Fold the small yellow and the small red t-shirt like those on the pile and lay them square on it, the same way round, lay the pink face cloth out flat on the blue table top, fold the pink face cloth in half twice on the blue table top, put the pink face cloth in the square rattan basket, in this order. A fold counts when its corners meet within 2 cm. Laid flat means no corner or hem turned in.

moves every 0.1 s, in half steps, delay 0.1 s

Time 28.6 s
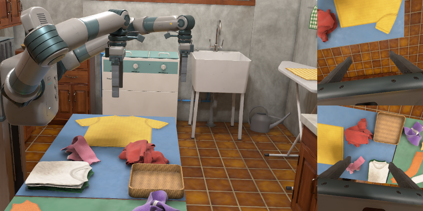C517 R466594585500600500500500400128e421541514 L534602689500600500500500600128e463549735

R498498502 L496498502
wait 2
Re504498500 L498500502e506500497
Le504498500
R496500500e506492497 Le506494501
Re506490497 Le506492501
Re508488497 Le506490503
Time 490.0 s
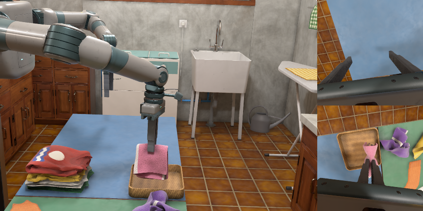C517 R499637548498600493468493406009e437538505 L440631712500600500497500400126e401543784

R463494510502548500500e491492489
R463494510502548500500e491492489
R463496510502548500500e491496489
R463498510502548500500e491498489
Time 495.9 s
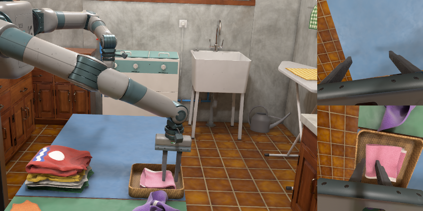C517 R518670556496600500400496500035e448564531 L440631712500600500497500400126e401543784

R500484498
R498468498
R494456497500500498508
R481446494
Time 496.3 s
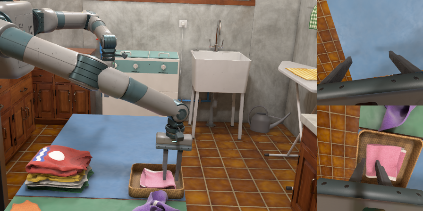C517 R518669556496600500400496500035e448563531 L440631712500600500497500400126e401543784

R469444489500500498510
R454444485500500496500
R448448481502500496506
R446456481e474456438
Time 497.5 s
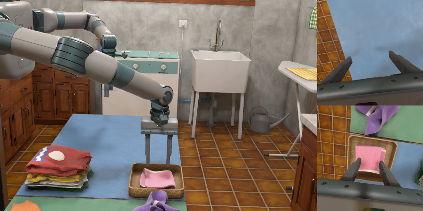C517 R506653552500600500400500500061e441548511 L440631712500600500497500400126e401543784

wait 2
R493502495500500500495
R487508489500500500482
R474520481
R465530471500500500490
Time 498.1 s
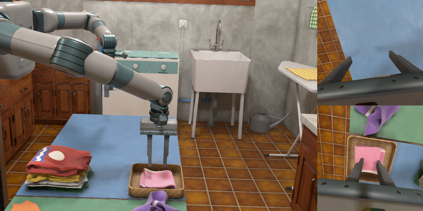C517 R505654551500600500400500500043e440548510 L440631712500600500497500400126e401543784

R458536466
R458536466500500500497
R467528471
R476520480
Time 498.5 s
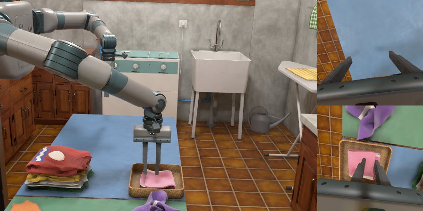C517 R499659546500600500400500500030e437550506 L440631712500600500497500400126e401543784

hold
hold
hold
hold
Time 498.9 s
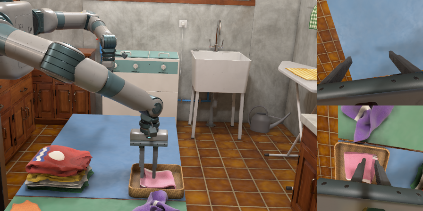C517 R497661545500600500400500500030e435551504 L440631712500600500497500400126e401543784

R496504498500500498500
R496510498499500494500
R494524497501500488500
R491534495500500482500
R491544495500500484500
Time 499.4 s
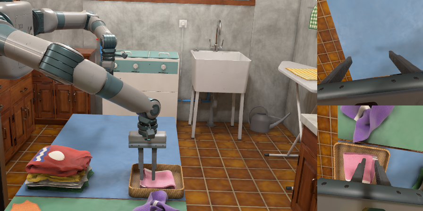C517 R497664544504600500400504500030e435552503 L440631712500600500497500400126e401543784

R494546497501500488500
R496540498
R498530498
hold
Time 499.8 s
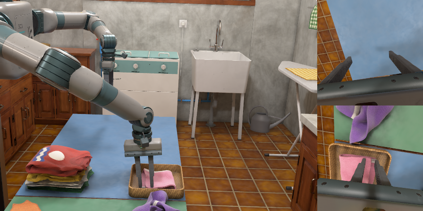C517 R496671544510600500400510500030e433555501 L440631712500600500497500400126e401543784

hold
hold
hold
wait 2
R496500500500500498500
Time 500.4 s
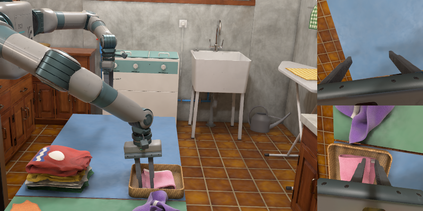C517 R496672544510599500401510500030e433556502 L440631712500600500497500400126e401543784

hold
R494500499500500496497
R492502499500500496500
R492502499499500494497
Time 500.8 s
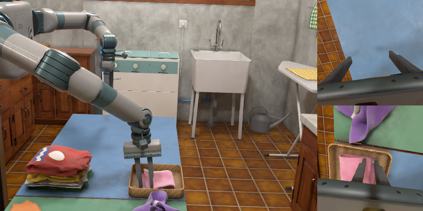C517 R496671544512599500401512500027e432556501 L440631712500600500497500400126e401543784

R490502501499500494500
R490502499499498494497
R490502499501500494500
R492500499501500494497e495498494
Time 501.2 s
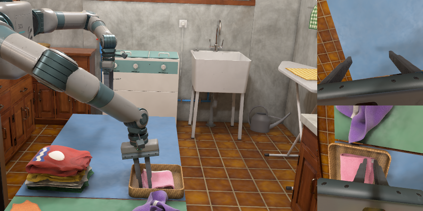C517 R496671544516599500401516499022e431556500 L440631712500600500497500400126e401543784

R492502499501500494500e498496496
Re502498502
hold
R496500500500500500497
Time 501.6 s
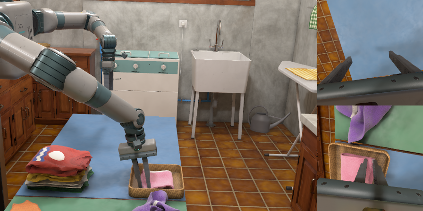C517 R495672544519598501402519500019e430555498 L440631712500600500497500400126e401543784

R496500500500500502509
hold
hold
hold
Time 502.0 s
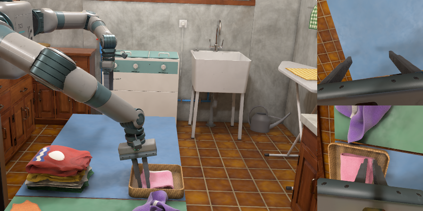C517 R495671544518598501402518500018e430555498 L440631712500600500497500400126e401543784

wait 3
R498498498
R498496498498500500500
R496490498
R494484499
R494478499
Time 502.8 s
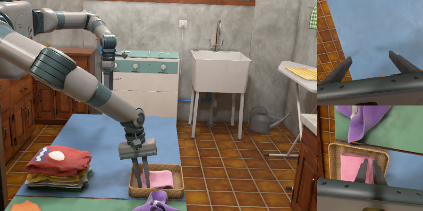C517 R495671544518598500402518500018e430555498 L440631712500600500497500400126e401543784

R492470501500500500514
R492460503501500508500
R494452505500500518519
R496450504500500524500
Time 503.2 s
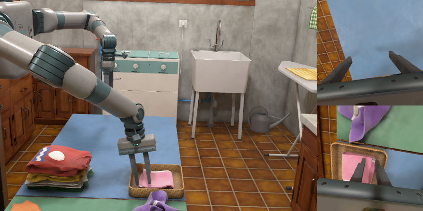C517 R494667544517598500402517500032e429552497 L440631712500600500497500400126e401543784

R497454506501500526505
R495464507500500522500
R497472506500500518500
hold
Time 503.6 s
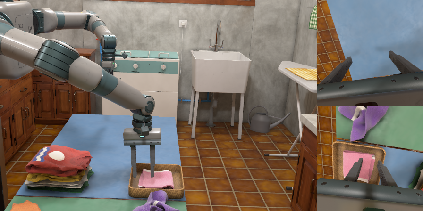C517 R494660545504600500400504500051e432549500 L440631712500600500497500400126e401543784

hold
R498496500
hold
hold
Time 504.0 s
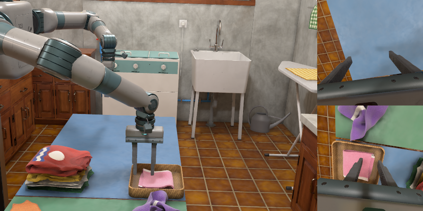C517 R494658545500600500400500500051e434548501 L440631712500600500497500400126e401543784

R498498500500502500500
R498500500500508500500
R498502502500516498500
R496502504500524498500
R496504504500532498500
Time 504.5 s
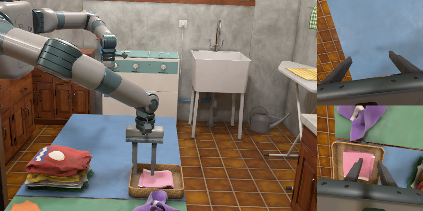C517 R494658545500600500400500503051e434548502 L440631712500600500497500400126e401543784

R499504506500538498500
R499506506498542498500
R499506508498542496503
R497506508498542496500
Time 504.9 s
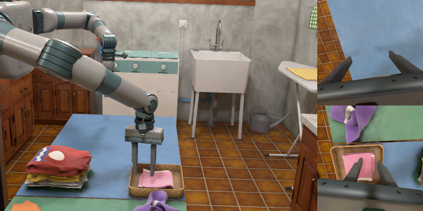C517 R494659546501600499402501522051e434549502 L440631712500600500497500400126e401543784

R497504508500542496500e511500513
R499504506500544498500e507500509
R499504506500544498500
R499506508500544498500
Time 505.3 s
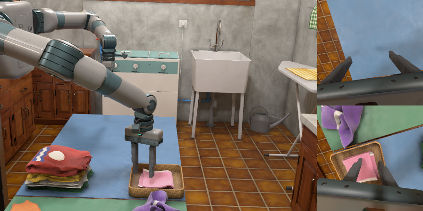C517 R494661547502600498410503544054e435549503 L440631712500600500497500400126e401543784

R497506508498542498500
R497506508498542498500
R497506508498542498503
R497504506500544496500
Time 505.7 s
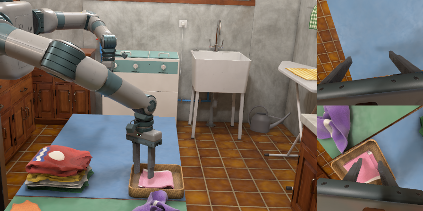C517 R493662549502600497423504564054e436550504 L440631712500600500497500400126e401543784

R499504506500544496500
R499504506500538496500
R498504504500532498500
R498502504500524498500
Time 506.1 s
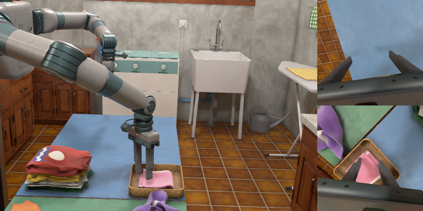C517 R493663550503600496440505580057e436551505 L440631712500600500497500400126e401543784

R498502502500516500500
hold
hold
hold
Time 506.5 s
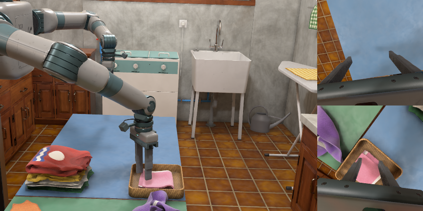C517 R494663550503600495449505586057e436551505 L440631712500600500497500400126e401543784

hold
hold
hold
R496498500
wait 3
R498504500
R500510500
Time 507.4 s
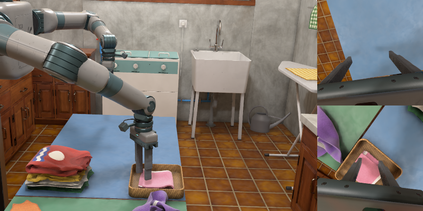C517 R493663551503600495449505586057e436551506 L440631712500600500497500400126e401543784

R498518500
R498524498
R498526498
R500524498e507512513
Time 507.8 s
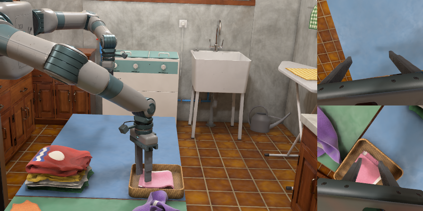C517 R493666551503600495449505586057e437553506 L440631712500600500497500400126e401543784

R498522500
R498518500
R498514498
R498512498
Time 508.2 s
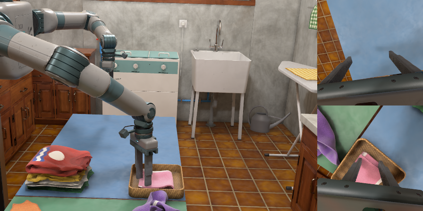C517 R493670551503600495449505586057e437555508 L440631712500600500497500400126e401543784

hold
R498506500
hold
hold
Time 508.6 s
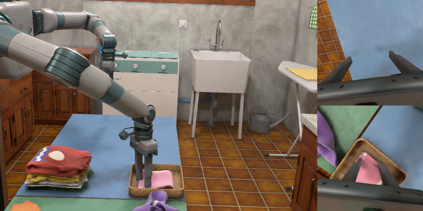C517 R493671551503600495449505586057e438556508 L440631712500600500497500400126e401543784

R498502500
R496502502498500500497
hold
R494502505498500498497
hold
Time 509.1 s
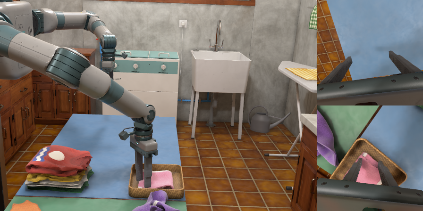C517 R493671551503600494449506586054e438556508 L440631712500600500497500400126e401543784

R494502505500500498497
R494500505
R494500505500500500497
hold
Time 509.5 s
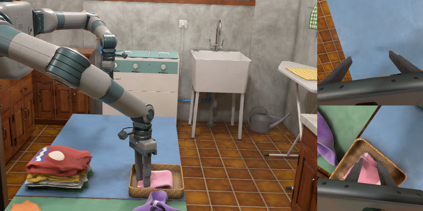C517 R493672551504600494450507586048e438555508 L440631712500600500497500400126e401543784

hold
hold
R496502502500500500497
R496502502500500500496
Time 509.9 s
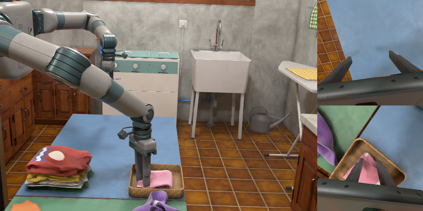C517 R493671551504600493450508586045e438555509 L440631712500600500497500400126e401543784

hold
R496502500500500500503
hold
hold
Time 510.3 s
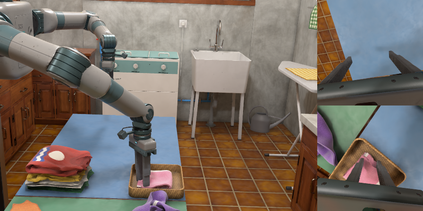C517 R493672552504600493450508586045e438555509 L440631712500600500497500400126e401543784

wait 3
R498500500502500502500
R498500498502500502503
R500502496
R500502496502500502503
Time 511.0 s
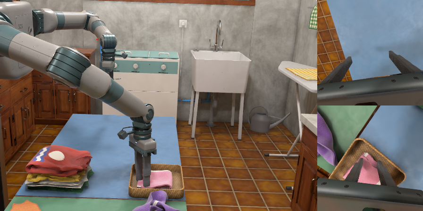C517 R493671552504600494450507586047e438555509 L440631712500600500497500400126e401543784

R499502494
R501502494502500502504
hold
R500500496
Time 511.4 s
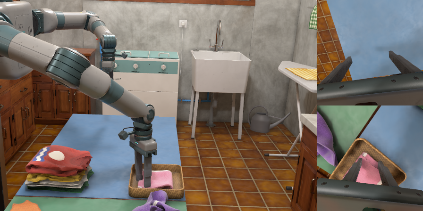C517 R493672551503600495450506586054e438556508 L440631712500600500497500400126e401543784

R498498496
R498494496
R498490498
R498486498
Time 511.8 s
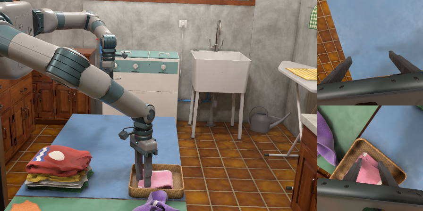C517 R493671551503600495450506586054e438556508 L440631712500600500497500400126e401543784

R498480498
R498474498
R498474498
R498474500500500500513
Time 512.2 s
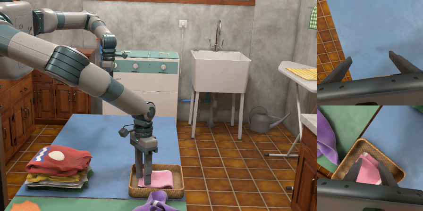C517 R493668551503600495450506586054e437554507 L440631712500600500497500400126e401543784

R498466502
R496458504504500502529
R495452507506500503500
R493454509509500505508
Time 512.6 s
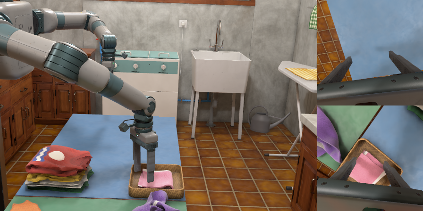C517 R493663551503600496450505586092e437551506 L440631712500600500497500400126e401543784

R493462509
R495474507506500503500
R494484505
hold
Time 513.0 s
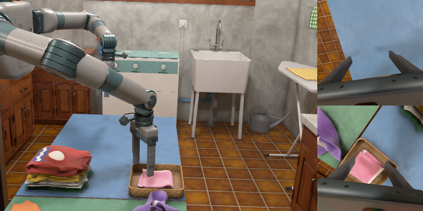C517 R492658552500600500450501586100e436549504 L440631712500600500497500400126e401543784

hold
R498498500
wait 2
R496490502500498500505
R493476507500498500520
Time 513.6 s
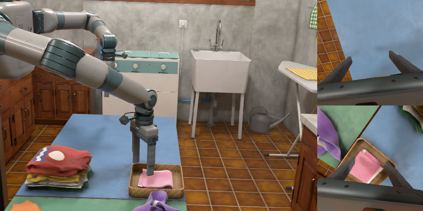C517 R492657553500600500450500586100e435548504 L440631712500600500497500400126e401543784

R489452515500494500500
R482432524500492500508e500458496
R474422541500488500500
R462424560500484500500
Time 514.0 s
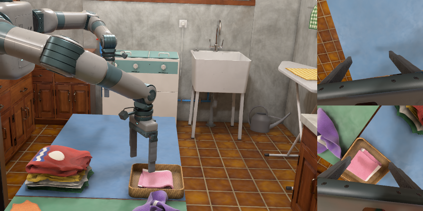C517 R491651555500600500448500585128e435545503 L440631712500600500497500400126e401544784

R452436581500480500500
R443448596500476500500
R438458605500474500500
R435464609500474502500e533476547
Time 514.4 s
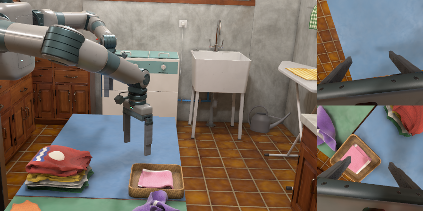C517 R485641566501600500439500580128e436539504 L440631712500600500497500400126e401544785

R435466609500474502500
R435466611500474502500
R435466611500474500500
R435466609500474500500
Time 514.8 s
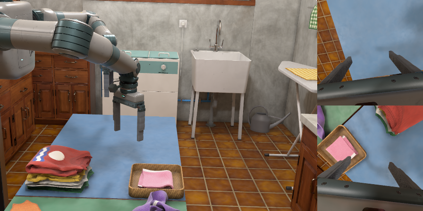C517 R475635583500600500429500570128e442535512 L440631712500600500497500400126e401543784

R441470596500478500500
R450474581500482502500e530486563
R462482558500486502500e521486544
R474486539502490502500
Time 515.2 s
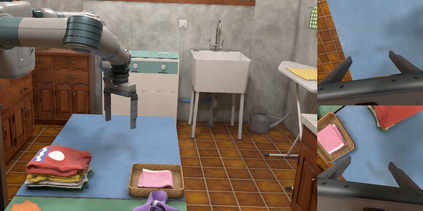C517 R466631599500600499420501561128e447532522 L440631712500600500497500400126e401543784

R484492522502494500500
hold
hold
hold
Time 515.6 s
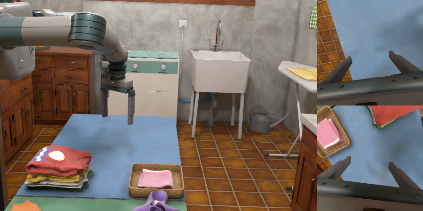C517 R463629604500600500418500557128e449531526 L440631712500600500497500400126e401544784

hold
hold
hold
hold
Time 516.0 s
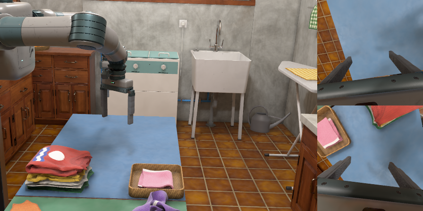C517 R463629605500600500418500557128e449531526 L440631712500600500497500400126e401544785

hold
hold
hold
hold
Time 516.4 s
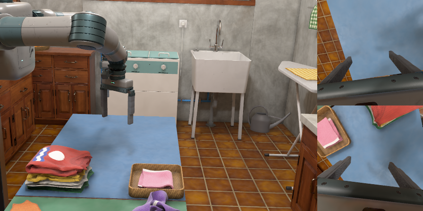C517 R463629605500600500418500557128e449531526 L440631712500600500497500400126e401544785

done
